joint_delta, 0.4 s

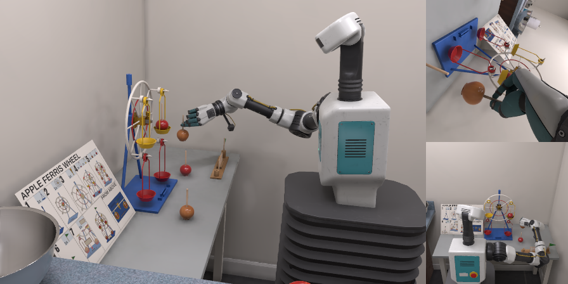R joints 24 61 96 105 -47 -119, 607 -419 233, 94 -3 -34, 3 100 0, 0, tips 15 39 124, 16 56 125, 6 44 66, -10 42 59, -21 41 53. Torso joints 258. Base. Camera 234 1172 738, 14 -93 -34, -98 -17 4

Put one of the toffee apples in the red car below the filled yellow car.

R505497487507494490500t501505498i501496499m500500501r500500500l500500500 B471582500
